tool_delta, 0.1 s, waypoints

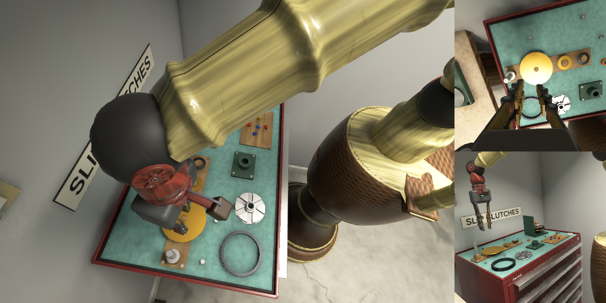R -61 441 110, 0 100 1, 33 -1 94, 27. Camera 609, 7 85 52, 100 -8 0

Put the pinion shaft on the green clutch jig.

R506438529501500500500
